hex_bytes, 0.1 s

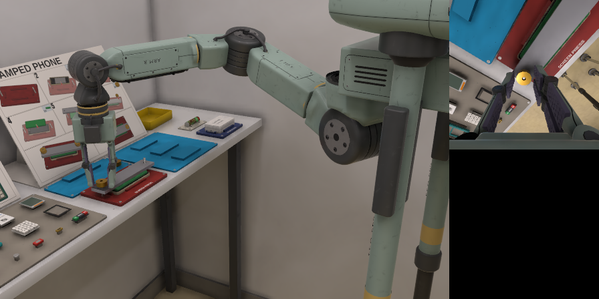R -283 457 988, 0 100 0, 99 0 10, 33. Base. Camera 1332, -1 37 93, 100 2 0

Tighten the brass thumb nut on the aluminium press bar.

7FB8027FE7FF80152CB8C800800800
